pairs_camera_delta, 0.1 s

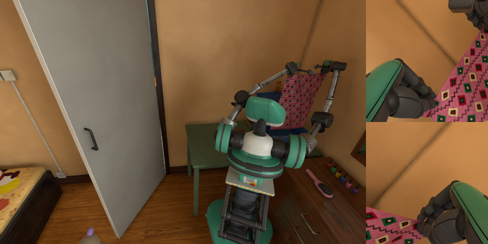R 1003 -358 1328, 30 39 87, 22 -92 33, 0, tips 15 36 124, 22 49 125, 5 48 126, -13 48 122, -28 49 109. L 771 -336 1310, 28 38 88, -46 86 -22, 0, tips 13 -40 125, 20 -50 125, 3 -49 126, -12 -47 122, -27 -49 110. Base. Camera 1080, -3 -84 -54

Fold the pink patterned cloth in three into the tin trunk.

R: position x=+0 y=+0 z=+0 grip=+1 thumb thumb_x=+2 thumb_y=+24 thumb_z=-9 index index_x=-2 index_y=-11 index_z=-5 middle middle_x=+0 middle_y=-7 middle_z=-4 ring ring_x=+0 ring_y=+0 ring_z=+0 little little_x=+0 little_y=+0 little_z=+0 | L: position x=-2 y=+0 z=+1 rotation rx=-0.1 ry=+0.1 rz=+0.2 thumb thumb_x=+4 thumb_y=-26 thumb_z=-11 index index_x=+0 index_y=+14 index_z=-6 middle middle_x=+2 middle_y=+8 middle_z=-4 ring ring_x=+0 ring_y=-1 ring_z=+0 little little_x=+0 little_y=-1 little_z=+0 | base forward=+0 left=+0 turn_left=+0.0
